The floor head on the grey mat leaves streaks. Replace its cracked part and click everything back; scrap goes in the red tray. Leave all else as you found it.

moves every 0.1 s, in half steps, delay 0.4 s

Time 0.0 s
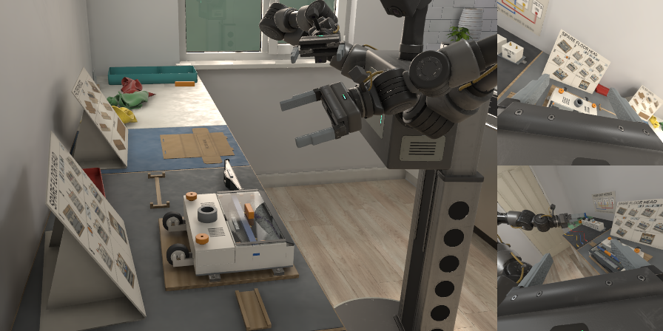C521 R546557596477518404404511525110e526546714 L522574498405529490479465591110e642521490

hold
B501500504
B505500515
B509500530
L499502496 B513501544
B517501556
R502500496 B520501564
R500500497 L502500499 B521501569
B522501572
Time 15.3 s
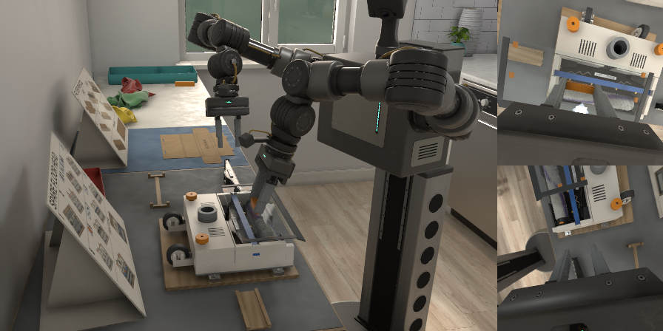C521 R491615577507594467402500479036e470549661 L507626509466594494480499598049e576547479

R520526402 L521502394e553516473
R520526402 L522500395e547512479
R518528406 L522500395
R518534412 L522498395
R513544432 L521500401
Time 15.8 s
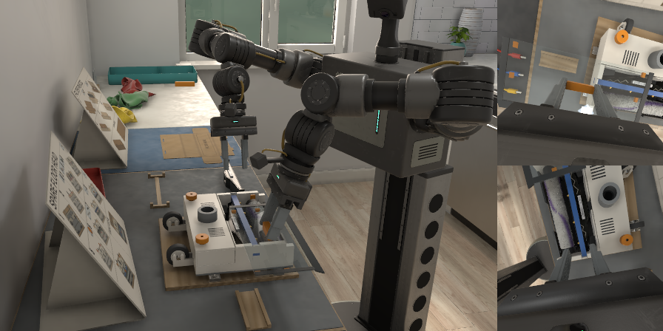C521 R496621553507594467402500479036e473552636 L513627481466594494480499598049e593551468

R510550453 L518500412
R504548473 L514500433
R503536487 L508498457
R500520497 L505498478
hold
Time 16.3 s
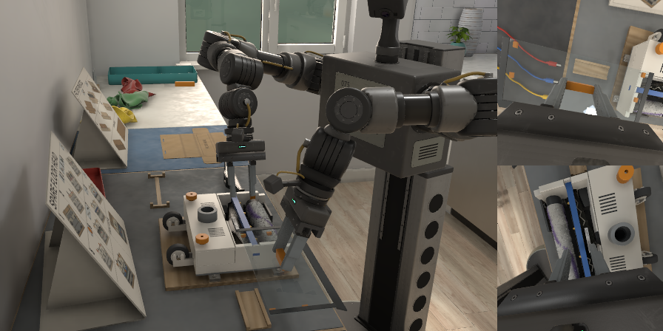C521 R500631531507594468402500479036e481557615 L519627455466594494480499598049e603555464

hold
hold
R500500500
hold
L500496503
hold
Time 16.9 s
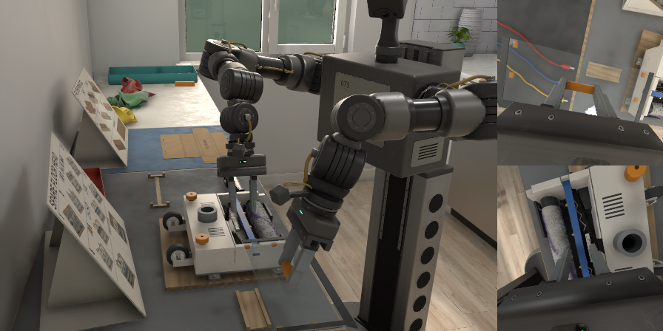C521 R501637529507594467402500479036e482562611 L521627447466594493480500598049e604556463

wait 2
R501510502500500500494
R501518502
R500526500
R500524500
R500520503
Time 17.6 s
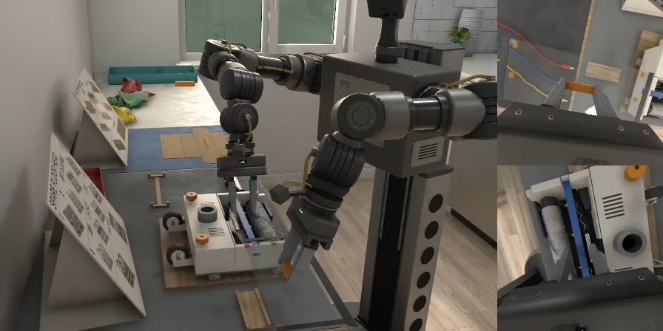C521 R501637529507594467402500479036e482562611 L521627447466594493480500598049e604556463

R500514503
hold
R500502500
hold
R500500500500500500470
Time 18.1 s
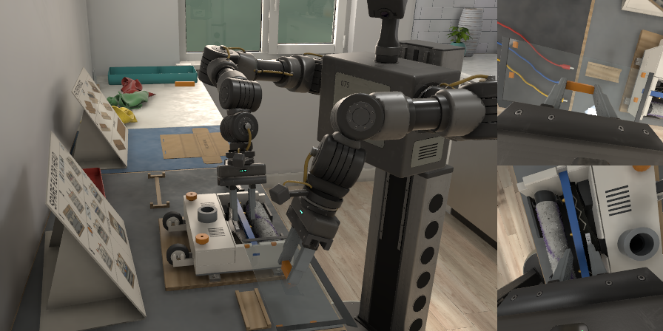C521 R501643529507594467402500479030e481566610 L521627447466594493480500598049e604556463

hold
hold
hold
hold
hold
hold
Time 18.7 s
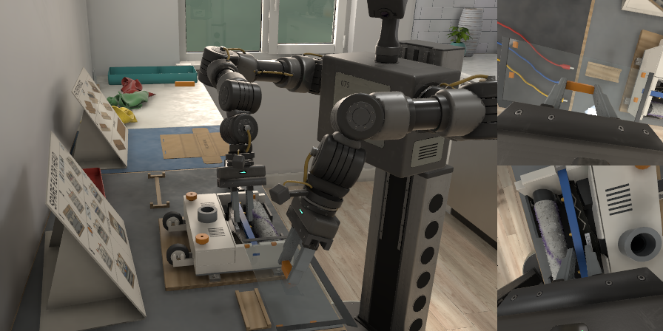C521 R501644529507594467402500479014e481567610 L521627447466594493480500598049e604556463

hold
hold
hold
R500498503
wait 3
R500488503
R500478503
R500470503
R503470500
R511468504
R522468505
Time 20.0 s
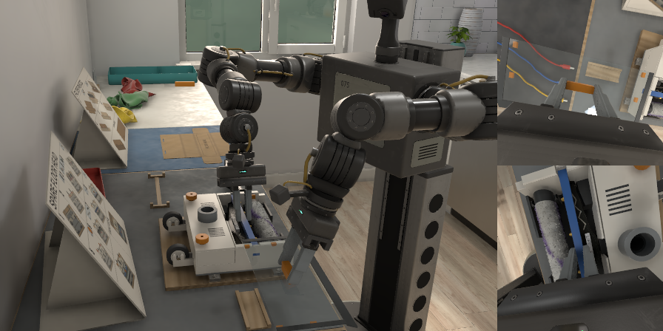C521 R501642529507594467402500479013e481567610 L520627447466594493480500598049e604556463

R536482509
R545496510
R536512506
R522522505
R510522502
